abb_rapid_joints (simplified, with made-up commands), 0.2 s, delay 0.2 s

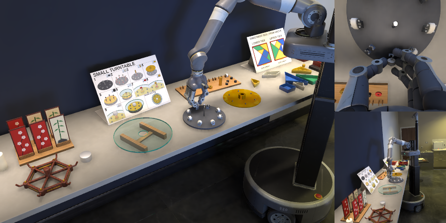R joints -15 67 23 86 -49 42 -2, 574 308 59, 0 0 -100, 67 74 0, 19, tips 0 -19 175, 30 15 177, 0 23 179, -30 15 177. Torso joints 951. Base. Camera 79 1804 972, 35 -77 -53, -92 -40 -4
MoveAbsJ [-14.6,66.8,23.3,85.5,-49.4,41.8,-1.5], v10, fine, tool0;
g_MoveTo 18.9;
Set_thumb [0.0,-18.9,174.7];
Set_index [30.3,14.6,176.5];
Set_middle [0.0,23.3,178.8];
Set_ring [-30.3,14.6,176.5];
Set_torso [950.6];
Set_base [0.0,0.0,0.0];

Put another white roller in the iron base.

MoveAbsJ [-15.2,68.9,22.5,84.1,-49.6,40.5,-0.9], v50, fine, tool0;
g_MoveTo 4.0;
Set_thumb [0.0,-13.7,172.7];
Set_index [30.3,14.9,176.7];
Set_middle [0.0,12.3,175.8];
Set_ring [-30.3,14.9,176.7];
Set_base [0.1,0.0,0.0];
